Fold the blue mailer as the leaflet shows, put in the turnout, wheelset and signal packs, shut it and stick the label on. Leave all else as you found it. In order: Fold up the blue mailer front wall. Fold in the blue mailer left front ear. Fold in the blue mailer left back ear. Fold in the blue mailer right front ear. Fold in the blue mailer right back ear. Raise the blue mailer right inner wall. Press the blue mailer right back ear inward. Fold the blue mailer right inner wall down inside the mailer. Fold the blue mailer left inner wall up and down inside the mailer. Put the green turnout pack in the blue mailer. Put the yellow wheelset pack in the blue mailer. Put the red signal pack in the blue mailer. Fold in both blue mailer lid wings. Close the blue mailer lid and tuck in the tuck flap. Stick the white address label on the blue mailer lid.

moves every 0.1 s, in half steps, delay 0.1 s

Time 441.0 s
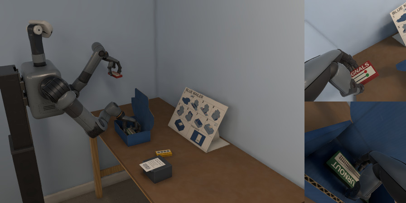C522 R460735688514597478591497541063t517507623i527586625m506587624r487540567e419679598 L431652756505600499423503436045t517484623i526423625m506423625r486457556e359673717

R500440500t500494500i501506500m500506500
R500416500
R498406494500498500500t500497500
R494418472498490501500i500501500e520496464
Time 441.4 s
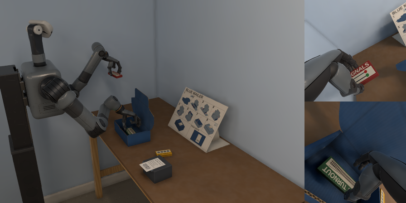C522 R460721688514597478591496542074t517502624i528592625m506592624r487540567e420678597 L431652756505600499423503436045t517484623i526423625m506423625r486457556e359673717

R490442444497480500500
R489464420497470500500
R493476405498466501500 Lt500489499i500505499
R501480399500464503500
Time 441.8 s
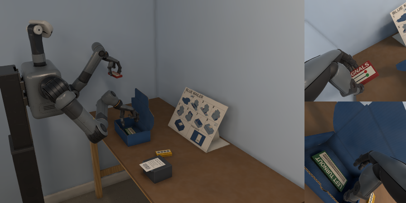C522 R459710675518596480582496557076t517500624i528593625m506593624r487540567e424678584 L431652756505600499423503436045t517484623i526423625m506423625r486457556e359673717

R511484399498462501500e506474367
R521488403498462501500e506458370
R532490407498464501500e502446378
R547492414500464500500
